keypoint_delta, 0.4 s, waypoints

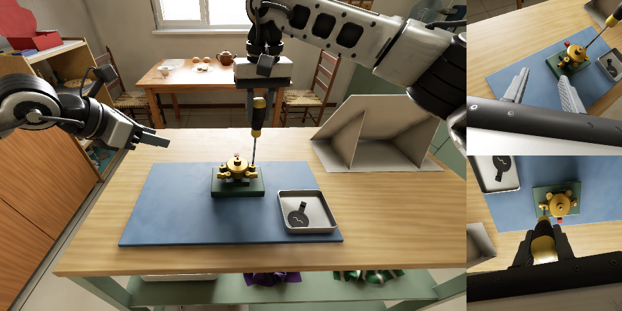R 58 220 409, -1 100 0, -99 -1 -14, 29. L -178 254 363, 49 67 55, 75 0 -66, 48. Base. Head -6 40. Camera 479, 0 65 76, 100 0 0

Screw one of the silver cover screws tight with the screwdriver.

R499504499482499469520500533 L500500500 B500500500 E500500
